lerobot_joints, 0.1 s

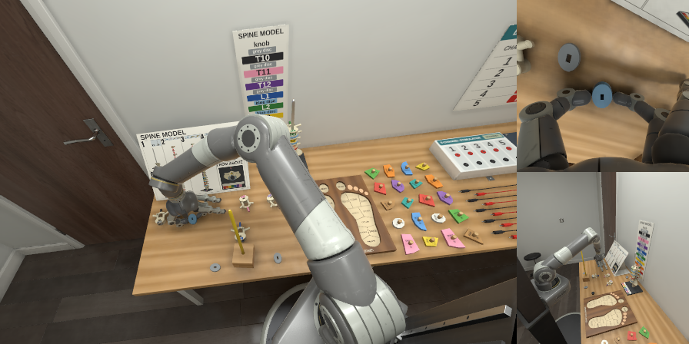R joints 26 62 44 86 -67 63 132, 680 23 4, -1 -2 -100, -44 -90 2, 35, tips 0 -31 158, 30 125 157, 0 27 160, -30 125 157. Torso joints 711. Base. Camera 122 156 858, 46 -44 -77, -76 -64 -8
{"j1.pos": 25.7, "j2.pos": 61.5, "j3.pos": 43.6, "j4.pos": 85.7, "j5.pos": -67.1, "j6.pos": 63.5, "j7.pos": 132.4, "grip.pos": 23, "thumb_x.pos": 0.0, "thumb_y.pos": -31.4, "thumb_z.pos": 158.0, "index_x.pos": 30.3, "index_y.pos": 124.8, "index_z.pos": 156.6, "middle_x.pos": 0.0, "middle_y.pos": 26.7, "middle_z.pos": 160.4, "ring_x.pos": -30.3, "ring_y.pos": 124.8, "ring_z.pos": 156.7, "t1.pos": 710.7, "forward.pos": 0.0, "left.pos": 0.0, "turn_left.pos": 0.0}

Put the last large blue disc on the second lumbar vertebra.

{"j1.pos": 25.7, "j2.pos": 61.5, "j3.pos": 43.5, "j4.pos": 85.6, "j5.pos": -67.1, "j6.pos": 63.5, "j7.pos": 132.4, "grip.pos": 9, "thumb_x.pos": 0.0, "thumb_y.pos": -20.4, "thumb_z.pos": 158.0, "index_x.pos": 30.3, "index_y.pos": 125.2, "index_z.pos": 156.7, "middle_x.pos": 0.0, "middle_y.pos": 21.7, "middle_z.pos": 160.4, "ring_x.pos": -30.3, "ring_y.pos": 124.2, "ring_z.pos": 157.3, "t1.pos": 710.7, "forward.pos": 0.2, "left.pos": 0.0, "turn_left.pos": 0.0}
